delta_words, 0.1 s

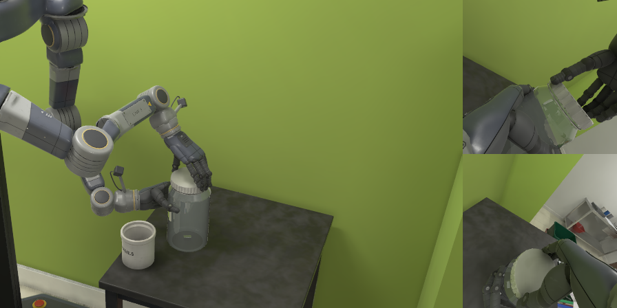R -44 974 1499, 1 100 0, 87 -1 -48, 96, tips 25 -9 123, 17 107 123, 2 104 125, -13 102 121, -28 101 104. L -51 1051 1498, 89 -1 -46, -46 1 -89, 96, tips 18 11 122, 23 -113 119, 6 -112 120, -12 -113 118, -27 -110 98. Camera 1934, 4 51 86, 100 -7 0

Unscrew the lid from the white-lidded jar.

R left 2 down 3 away 2 ccw 24 close 11t483533501i504477505m503492501r500500500l500500500 L right 1 down 5 near 2 cw 1 close 3t493473501i498520506m499510502r499503501l499501501
